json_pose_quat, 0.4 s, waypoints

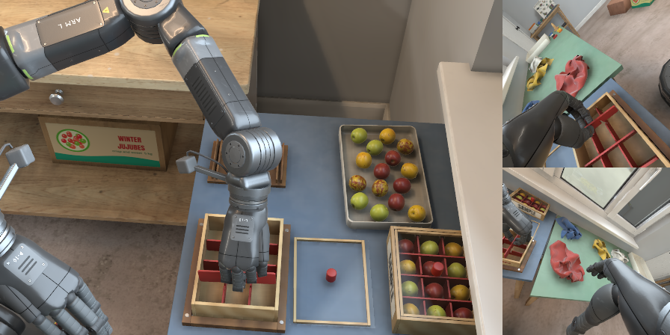R 429 -76 267, 0 0 -100, 100 -9 0, 96, tips 15 -12 123, 21 106 124, 4 106 125, -13 107 122, -28 104 102. L 564 169 78, 1 8 -100, -21 98 8, 0, tips 15 -39 123, 21 -55 122, 5 -53 120, -10 -40 66, -21 -39 60. Camera 801 -382 1034, -24 61 -76, 93 36 0
{"right": {"position": [0.429, -0.076, 0.267], "rotation": [0.000, 0.738, 0.675, 0.000], "gripper": 0.096, "thumb": [0.015, -0.012, 0.123], "index": [0.021, 0.106, 0.124], "middle": [0.004, 0.106, 0.125], "ring": [-0.013, 0.107, 0.122], "little": [-0.028, 0.104, 0.102]}, "left": {"position": [0.564, 0.169, 0.078], "rotation": [0.010, -0.104, 0.994, 0.039], "gripper": 0.000, "thumb": [0.015, -0.039, 0.123], "index": [0.021, -0.055, 0.122], "middle": [0.005, -0.053, 0.120], "ring": [-0.010, -0.040, 0.066], "little": [-0.021, -0.039, 0.060]}}

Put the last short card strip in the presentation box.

{"right": {"rotation": [0.000, 0.734, 0.679, -0.002]}, "left": {"position": [0.565, 0.170, 0.061], "rotation": [-0.020, -0.103, 0.994, 0.031], "thumb": [0.016, -0.044, 0.122], "index": [0.021, -0.053, 0.122], "middle": [0.005, -0.051, 0.119], "ring": [-0.010, -0.041, 0.066], "little": [-0.021, -0.040, 0.060]}}
